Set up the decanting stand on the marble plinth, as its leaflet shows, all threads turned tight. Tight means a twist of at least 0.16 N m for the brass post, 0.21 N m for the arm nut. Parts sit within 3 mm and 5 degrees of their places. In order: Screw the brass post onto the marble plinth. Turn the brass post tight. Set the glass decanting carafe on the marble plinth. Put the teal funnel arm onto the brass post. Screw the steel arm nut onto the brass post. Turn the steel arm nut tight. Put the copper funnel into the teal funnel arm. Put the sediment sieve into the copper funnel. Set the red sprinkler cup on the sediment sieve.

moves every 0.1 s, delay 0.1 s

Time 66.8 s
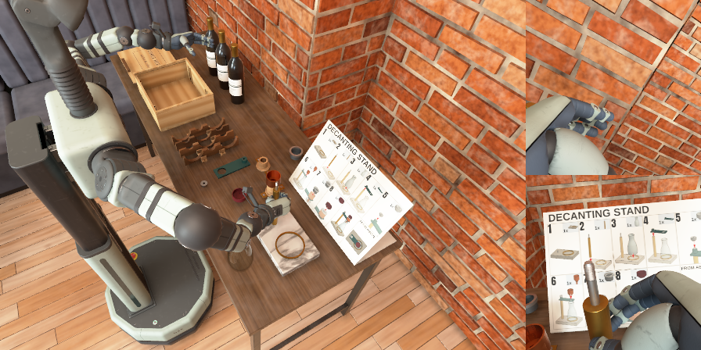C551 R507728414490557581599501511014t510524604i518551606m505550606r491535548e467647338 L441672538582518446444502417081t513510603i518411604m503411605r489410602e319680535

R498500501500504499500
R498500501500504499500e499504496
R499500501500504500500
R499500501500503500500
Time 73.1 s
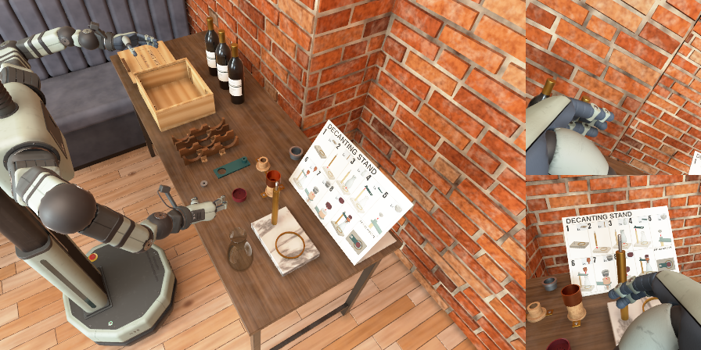C551 R452717402502557582600501497072t512497604i520582606m505581605r491534555e410633337 L386672535582518446445502417081t513510603i518411604m503411605r489410602e268679533

B469516500
B480510500
hold
hold
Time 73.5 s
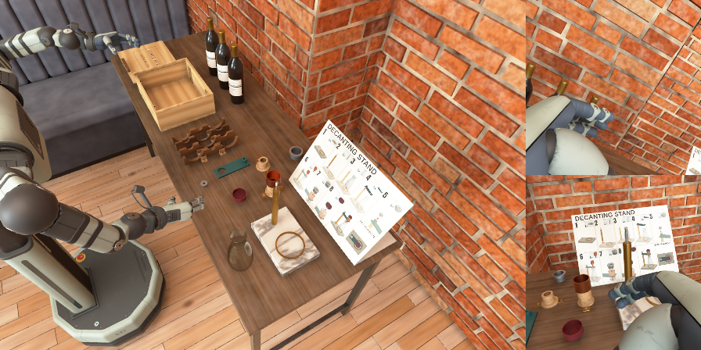C551 R439717402502557582600500497072t512497604i520582606m505581605r491534555e394633336 L372672535582518446445502417081t513510603i518411604m503411605r489410602e252679532

hold
hold
hold
hold
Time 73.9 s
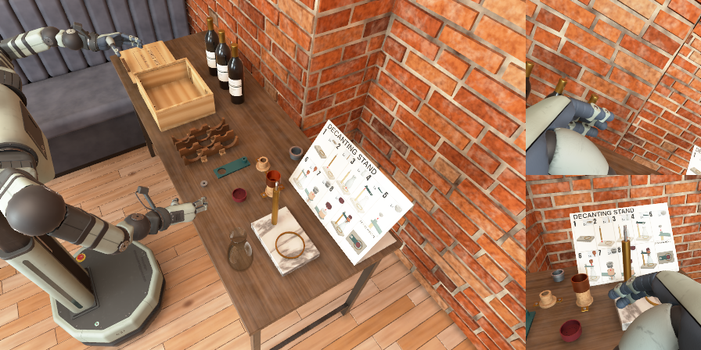C551 R441718402502557582600501497072t512497604i520582606m505581605r491534555e394633336 L375673535582519446445501417081t513510603i518411604m503411605r489410602e252679532

hold
hold
hold
hold
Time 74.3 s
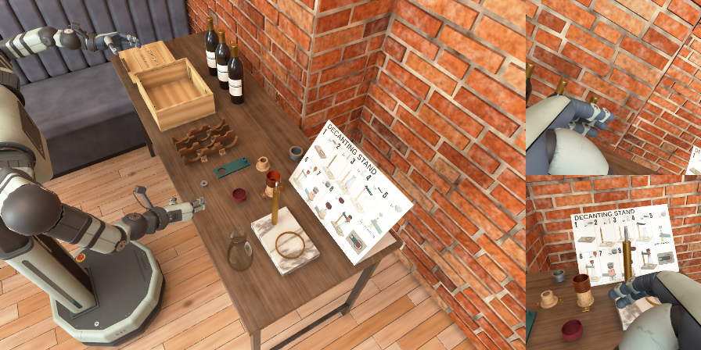C551 R440717402502557582600501497072t512497604i520582606m505581605r491534555e394633336 L374672535582518446445502417081t513510603i518411604m503411605r489410602e252680532

hold
R500500496500503500500
R503501491500508500500e503500504
R507503483501515499500e506501506
